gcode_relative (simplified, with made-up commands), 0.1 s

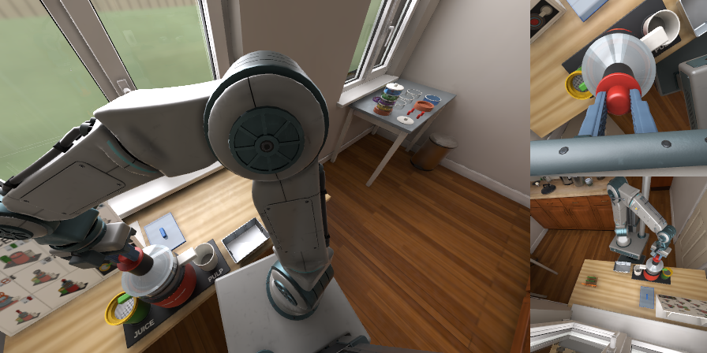R 247 372 336, 1 0 -100, -26 -97 -1, 26. Base. Camera -4 120 774, 61 -26 -75, -39 -92 0

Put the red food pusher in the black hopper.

G91 G1 X-0.1 Y-0.1 Z1.0 A0.0 B0.0 C0.0 S16.2
